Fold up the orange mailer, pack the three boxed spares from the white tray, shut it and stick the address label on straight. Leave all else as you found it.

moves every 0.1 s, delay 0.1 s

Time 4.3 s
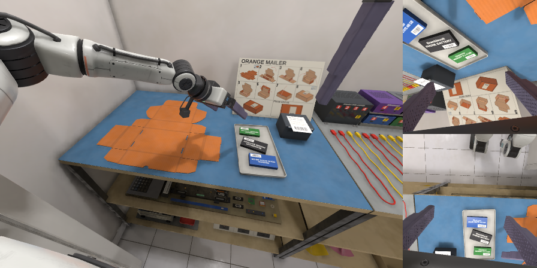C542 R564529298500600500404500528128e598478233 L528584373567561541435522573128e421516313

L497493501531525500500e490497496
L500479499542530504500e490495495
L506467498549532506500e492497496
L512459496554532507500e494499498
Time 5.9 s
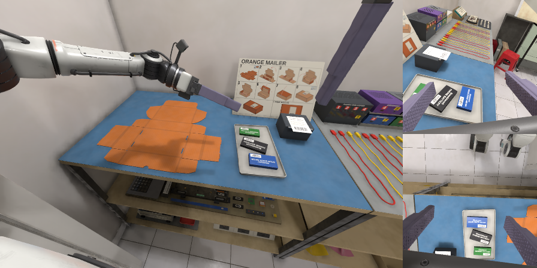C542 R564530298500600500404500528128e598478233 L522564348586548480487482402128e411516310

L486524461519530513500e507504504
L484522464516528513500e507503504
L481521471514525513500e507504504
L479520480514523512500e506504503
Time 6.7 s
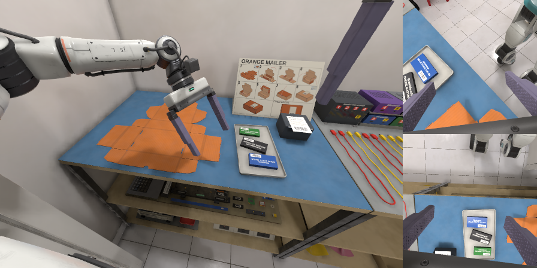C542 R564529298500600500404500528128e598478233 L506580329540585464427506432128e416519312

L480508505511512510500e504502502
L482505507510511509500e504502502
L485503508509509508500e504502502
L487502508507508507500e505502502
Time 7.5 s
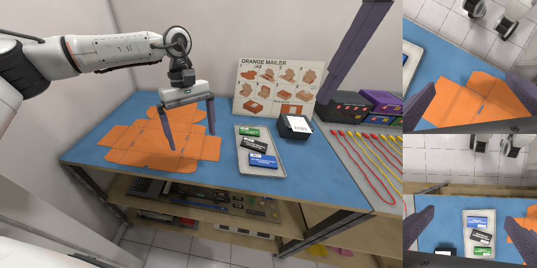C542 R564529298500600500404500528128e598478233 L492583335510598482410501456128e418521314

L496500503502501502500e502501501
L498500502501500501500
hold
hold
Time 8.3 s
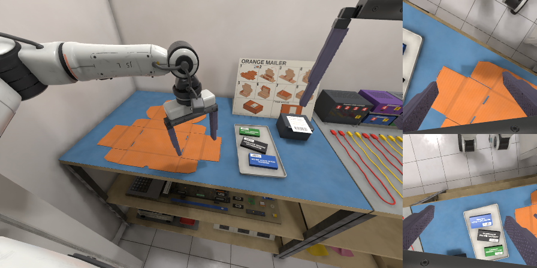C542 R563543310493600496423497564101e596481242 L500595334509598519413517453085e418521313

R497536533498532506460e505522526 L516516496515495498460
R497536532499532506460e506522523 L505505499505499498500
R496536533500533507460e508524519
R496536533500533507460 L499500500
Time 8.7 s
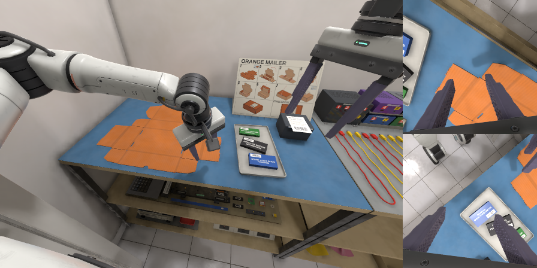C542 R561557322483598498458494591087e599492253 L502597334511595528415524453056e421520314

R497536533501532507460
R497536533503532506460e508520511
R496536533504532506460
R497533530504530506460
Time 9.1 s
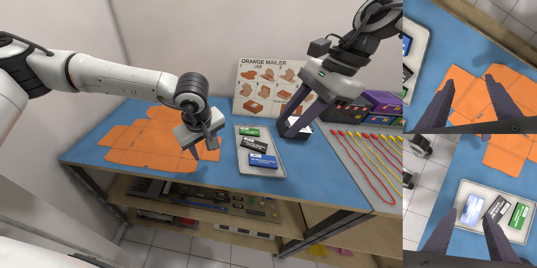C542 R559575339475596513514490599019e600501259 L502597334511595528415523453056e421520314

R498520518502519504471
R499506506
hold
hold
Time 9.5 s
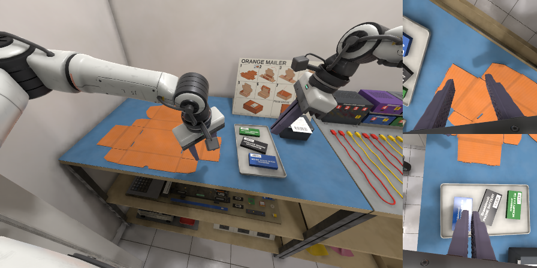C542 R559579342474595517525489596000e600503260 L502597334511595528415523453056e421521314

hold
hold
B500500498
B500500490
B500500480
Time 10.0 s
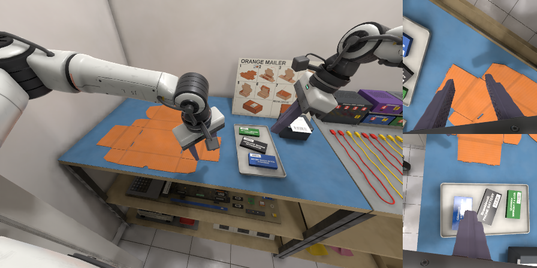C542 R559579342474595517524489596000e600502261 L502597334511595528415524453056e420521314

B500500470
R501500499 L501500500 B500500460
B500500451
B500500443
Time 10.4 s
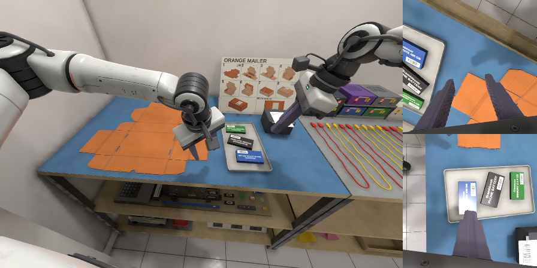C542 R559579342474595517524489596000e601502260 L503597334511595528415523453056e421521314

R501500500 B500500437
L501500500 B500500432
B500500427
B500500424
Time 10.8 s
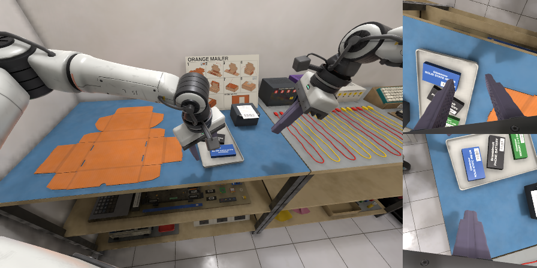C542 R560579342474595517524489596000e601502260 L503597334511595528415523453056e421521314

R500500499 B500500423
B500500423
B500500425
B500500428
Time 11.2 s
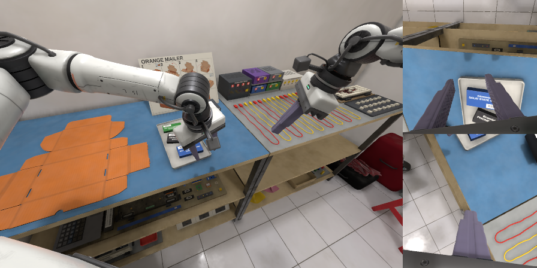C542 R560579342474595517524489596000e601502260 L503597334511595528415523453056e421521314

B500500432
B500500437
B500500444
B500500453
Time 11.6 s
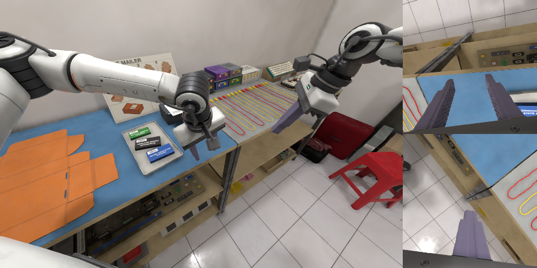C542 R559579342474595517524489596000e600502262 L503597334511595528415523453056e419520313

R499500501 L499500500 B500500461
B500500470
L499500500 B500500481
B500500491
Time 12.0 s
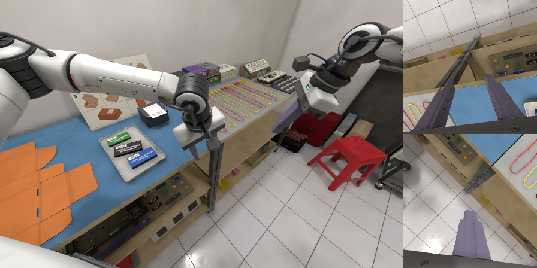C542 R559579342474595517524489596000e601502260 L502597334511595528415523453056e421521314

R499500500 L499500500 B504500498
B514500501
B527500501
B540500500
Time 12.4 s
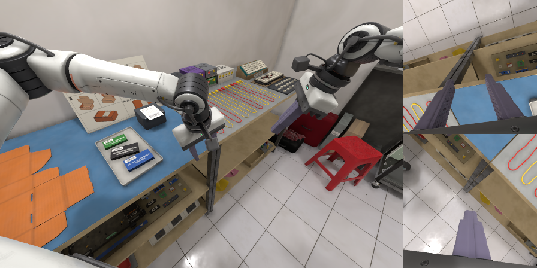C542 R559578342474595518524489596000e601502261 L502597334511595528415524453056e421521315

R500501502500500500500 B549500500
B556500500
B560500500
B561500500
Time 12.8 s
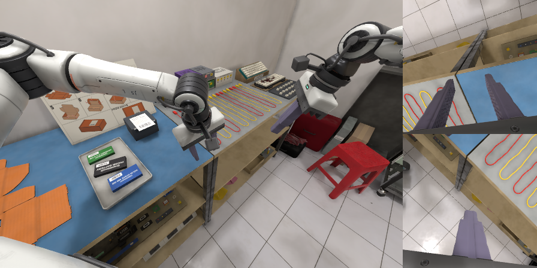C542 R559578342474595518524489596000e601502260 L502597334511595528415524453056e421521314

B559500500
B554500500
R500500499 B547500500
B538500500
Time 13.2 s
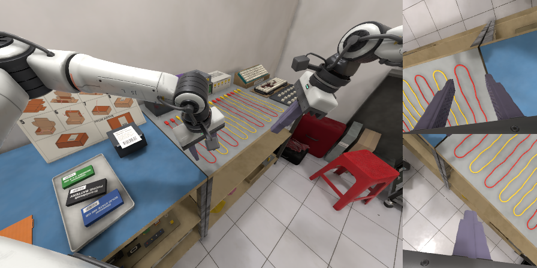C542 R559579342474595517524489596000e601502260 L502597334511595528415523453056e421520314

B528500500
B515500500
B504500501
B499500505
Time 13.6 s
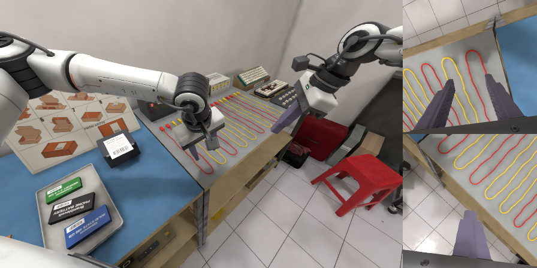C542 R559579342474595517524489596000e601502260 L502597334511595528415523453056e421520314

B499500511
B500500518
B500500524
R499500501 L499500500 B500500529
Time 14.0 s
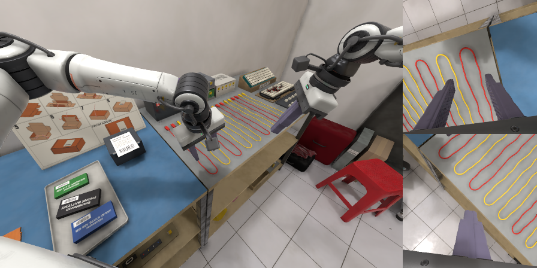C542 R559579342474595517524489596000e601502260 L502597334511595528415523453056e421521314

B501500534
L499500500 B501500540
B500500546
B500500550
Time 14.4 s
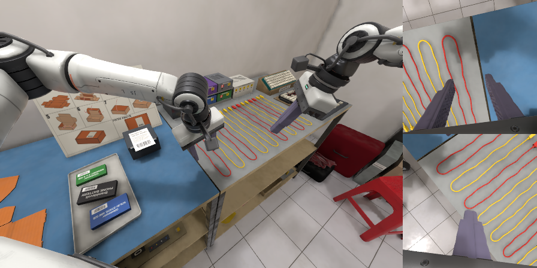C542 R559579342474595517524489596000e600502260 L502597334511595528415523453056e420521314

R499499499 B500500555
B500500559
B500500564
L499500500 B500500567
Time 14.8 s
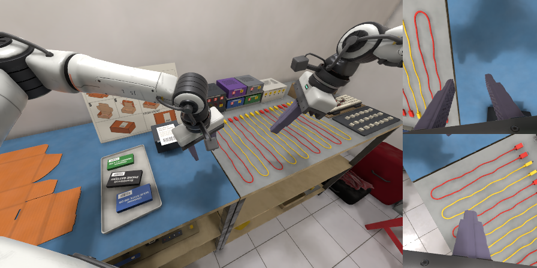C542 R559579342474595517524489596000e602502257 L502597334511595528415524453056e423521316

R499500501 B500500571
B500500574
B500500576
L500500500500499501500 B500500578
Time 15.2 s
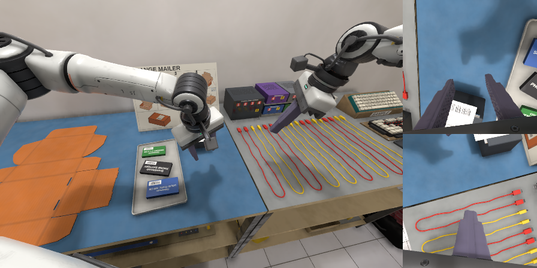C542 R558579342474595517524489596000e600502260 L502597334511595528415524453056e420521314

B500500580
L500500500500500500500 B500500581
B500500582
B500500583
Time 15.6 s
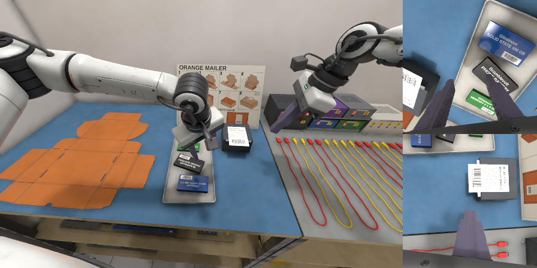C542 R559579342474595517524489596000e600502260 L502597334510595528415523453056e420521314

B500500583
B500500582
B500500581
B500500579
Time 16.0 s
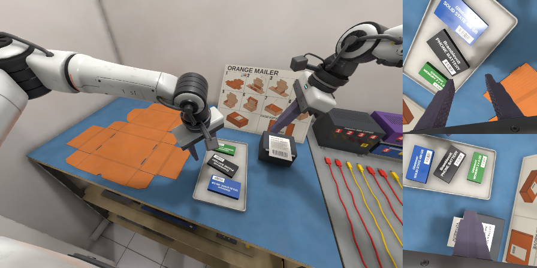C542 R559579342474595517524489596000e600502260 L502597334511595528415523453056e420521314

B500500578
B500500576
B500500573
B500500569
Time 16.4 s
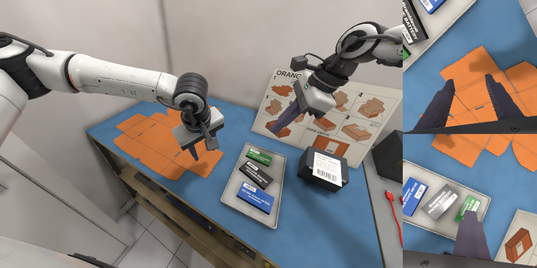C542 R559579342474595517524489596000e600502260 L502597334511595528415523453056e420521314

B500500566
B500500562
B500500558
B500500554
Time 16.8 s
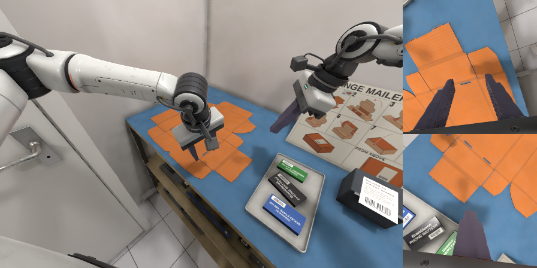C542 R559579342474595517524489596000e601502258 L502597334511595528415523453056e423521316

R501500499 B500500549
B500500544
B500500539
L501500500 B500500533
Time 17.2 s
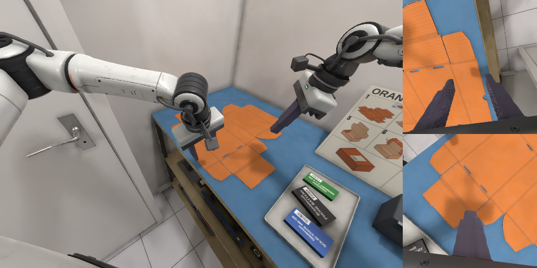C542 R559579342474595517524489596000e601502259 L502597334511595528415523453056e422521315

B500500527
R501500500 B500500521
B500500516
R501500500 L501500500 B500500510
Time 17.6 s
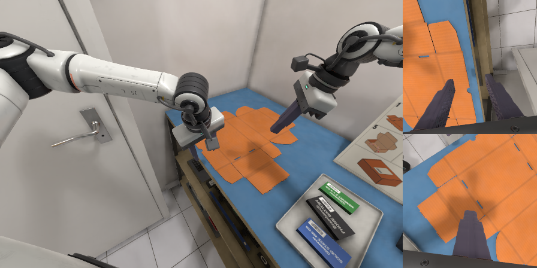C542 R559579342474595517524489596000e601502260 L502597334511595528415523453056e421521314

hold
hold
hold
hold
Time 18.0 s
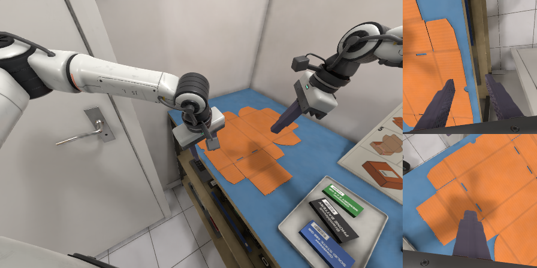C542 R559579342474595518524489596000e601502260 L502597334510595528415523453056e421521314

hold
R498514512502512502500e503509504 L496510503505501491500
R497527524504524504500e502514507 L492519505509503482500
R495532528505527504500e498515510 L489522504510504478500
R495531528506527503500e495514512 L490521504510503478500
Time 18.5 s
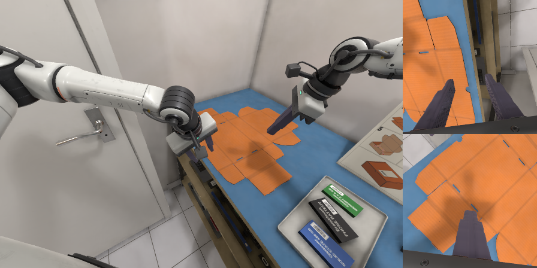C542 R558586349476593527546487588000e601507263 L500603335528589536420542458056e404529309

R496531528507527502500e493516514 L492520504510503478500
R496531528507527501500e489518516 L492519504510504480500
R495531528507527501500e484520519 L493512502506503488500
R495529527507525501500e481521519
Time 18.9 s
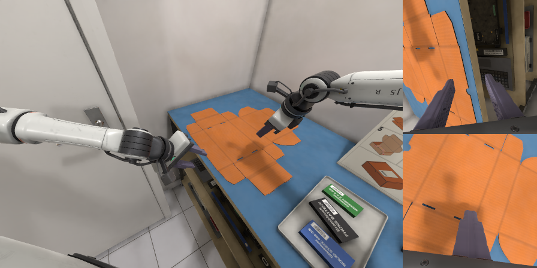C542 R556601361488589543578482560000e596516270 L496612337555571545435569469056e387542298

R497518517505515500500e487514512
R500505506
R501498501501501500500
hold
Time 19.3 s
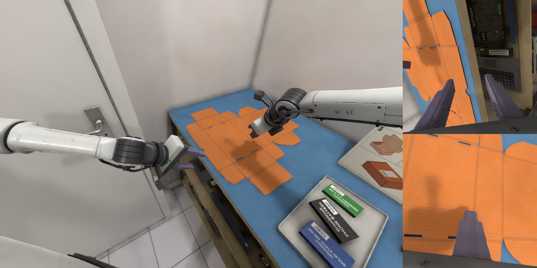C542 R555607367496587549588479543000e592519274 L496611337556570545436571470056e387542298

R500503500
R501518499
R502533499e500520505
R502534500e501525505
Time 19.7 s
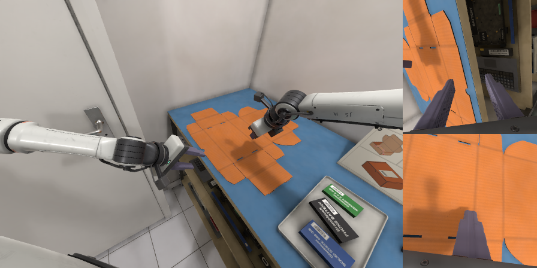C542 R555612367496587549588479543000e592524275 L496611337556570545436571470056e387542298

R501526500e501520503
R501514500e499511503
R500513498499501500500e498506502
R496513490498502500500e500501500
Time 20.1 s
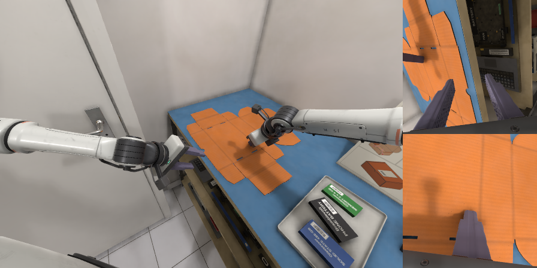C542 R556619368496586551588479542000e593528276 L496611337556570545436571470056e387542298

R491513480498503500500e504501498
R486513471497503500500e506503497
R483513467497503500500e504502498
R483513467496503500500
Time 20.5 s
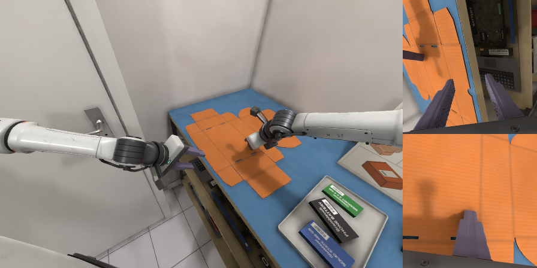C542 R553618361499585553590477538000e595526274 L496611337556570545436571470056e387542298

R483513468495503501500
R488513476
R494513486496500501500
R497513491496500501500
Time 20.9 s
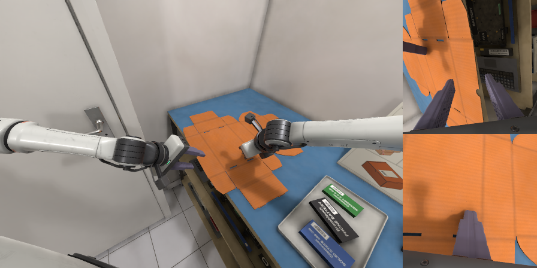C542 R548618353502585553591477534000e596525273 L496611337556570545436571470056e387542298

hold
hold
R498512496492495511500 L508510507
R499511499489491520500 L515519513
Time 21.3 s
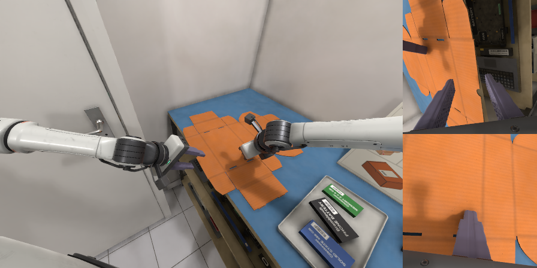C542 R548618353490587547591489539000e598526272 L498614339556570545436571470056e389543300

R500510501493493516500 L518522516
L517521516501499500500
L510511510
L503498504500500500500
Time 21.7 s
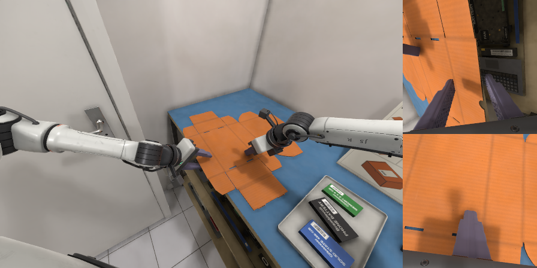C542 R548618353479588544590500543000e604530269 L504620344555569546436571470056e396548305

L501488502498501503500
L502484502496501506500
L506481503495501508500e516472512
Re498504502 L510479505494501509500e523468514
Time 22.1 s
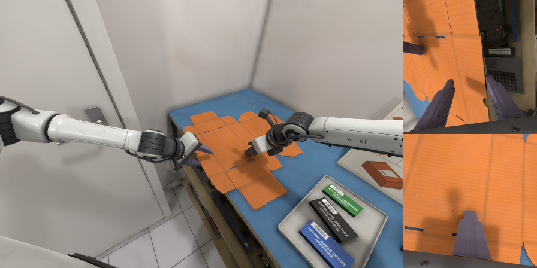C542 R548618353480587544590499543000e603530269 L505613345548577541429562467057e400540308

R500510500 L515478507494501510500
L520480508493501511500
L525482510493501511500
L527485511494501510500
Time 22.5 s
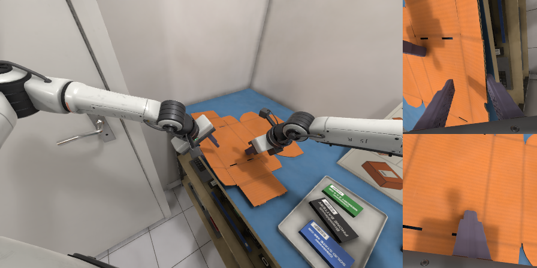C542 R548618354480587544590499543000e604530269 L512605348534589532419544463057e415527314

L527490510496501505500
L526494510497501501500
L526498511498501498500
L526502511498501497500
